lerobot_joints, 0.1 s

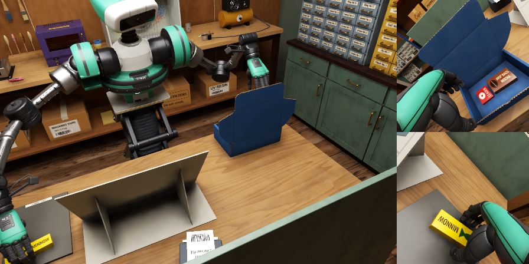R joints 59 64 -52 57 92 -48 -29, 594 -540 830, 2 -2 -100, 99 17 2, 57, tips 15 11 124, 21 82 126, 4 83 125, -13 84 122, -26 82 111. L joints 1 47 44 127 66 -100 -2, 382 423 1002, 0 0 -100, -99 14 0, 68, tips 15 -5 124, 21 -88 126, 4 -88 125, -13 -89 122, -26 -87 110. Torso joints 231. Base. Camera 1281 -249 1584, -75 33 -58, 44 90 -6
{"right_j1.pos": 59.4, "right_j2.pos": 64.1, "right_j3.pos": -51.9, "right_j4.pos": 56.8, "right_j5.pos": 91.7, "right_j6.pos": -48.2, "right_j7.pos": -28.9, "right_grip.pos": 59, "right_thumb_x.pos": 15.3, "right_thumb_y.pos": 10.7, "right_thumb_z.pos": 124.1, "right_index_x.pos": 21.1, "right_index_y.pos": 82.3, "right_index_z.pos": 125.5, "right_middle_x.pos": 4.2, "right_middle_y.pos": 83.2, "right_middle_z.pos": 125.0, "right_ring_x.pos": -12.7, "right_ring_y.pos": 83.9, "right_ring_z.pos": 121.8, "right_little_x.pos": -26.2, "right_little_y.pos": 81.7, "right_little_z.pos": 111.1, "left_j1.pos": 0.6, "left_j2.pos": 47.4, "left_j3.pos": 43.9, "left_j4.pos": 127.3, "left_j5.pos": 66.2, "left_j6.pos": -100.2, "left_j7.pos": -1.6, "left_grip.pos": 70, "left_thumb_x.pos": 14.7, "left_thumb_y.pos": -5.4, "left_thumb_z.pos": 124.3, "left_index_x.pos": 20.6, "left_index_y.pos": -87.7, "left_index_z.pos": 125.6, "left_middle_x.pos": 3.8, "left_middle_y.pos": -88.3, "left_middle_z.pos": 124.9, "left_ring_x.pos": -12.7, "left_ring_y.pos": -88.8, "left_ring_z.pos": 121.7, "left_little_x.pos": -26.4, "left_little_y.pos": -86.9, "left_little_z.pos": 109.8, "t1.pos": 230.7, "forward.pos": 0.0, "left.pos": 0.0, "turn_left.pos": 0.0}

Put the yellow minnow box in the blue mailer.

{"right_j1.pos": 58.7, "right_j2.pos": 63.5, "right_j3.pos": -51.8, "right_j4.pos": 56.0, "right_j5.pos": 91.8, "right_j6.pos": -47.4, "right_j7.pos": -29.6, "right_grip.pos": 60, "right_thumb_x.pos": 15.4, "right_thumb_y.pos": 10.5, "right_thumb_z.pos": 124.1, "right_index_x.pos": 21.0, "right_index_y.pos": 82.5, "right_index_z.pos": 125.5, "right_middle_x.pos": 4.2, "right_middle_y.pos": 83.2, "right_middle_z.pos": 124.9, "right_ring_x.pos": -12.7, "right_ring_y.pos": 83.7, "right_ring_z.pos": 121.8, "right_little_x.pos": -27.5, "right_little_y.pos": 85.2, "right_little_z.pos": 109.0, "left_j1.pos": 0.6, "left_j2.pos": 47.4, "left_j3.pos": 43.8, "left_j4.pos": 127.4, "left_j5.pos": 66.2, "left_j6.pos": -100.2, "left_j7.pos": -1.5, "left_grip.pos": 71, "left_thumb_x.pos": 14.8, "left_thumb_y.pos": -5.1, "left_thumb_z.pos": 124.3, "left_index_x.pos": 20.5, "left_index_y.pos": -87.9, "left_index_z.pos": 125.6, "left_middle_x.pos": 3.8, "left_middle_y.pos": -88.4, "left_middle_z.pos": 124.9, "left_ring_x.pos": -12.7, "left_ring_y.pos": -88.9, "left_ring_z.pos": 121.7, "left_little_x.pos": -27.3, "left_little_y.pos": -90.5, "left_little_z.pos": 108.4, "t1.pos": 230.7, "forward.pos": 0.0, "left.pos": -0.1, "turn_left.pos": 0.0}
